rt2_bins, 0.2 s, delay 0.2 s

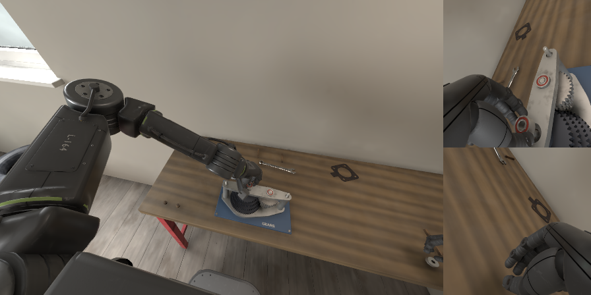R 356 -557 893, 0 1 -100, 88 47 1, 7, tips 12 29 104, 20 49 106, 6 49 105, -8 34 55, -18 33 50. L 415 -11 963, 0 0 -100, -71 70 0, 17, tips 13 -24 104, 20 -54 105, 5 -53 105, -8 -36 47, -18 -35 43. Base. Camera 131 17 1424, 67 16 -72, 23 -97 0

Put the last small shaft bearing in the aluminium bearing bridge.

0 127 122 126 126 128 127 232 128 128 128 128 128 128 128 128 128 128 128 128 128 128 128 128 128 128 128 128 128 248 128 128 128 128 128 128 128 128 128 128 128 128 128 128 128 128 128 128
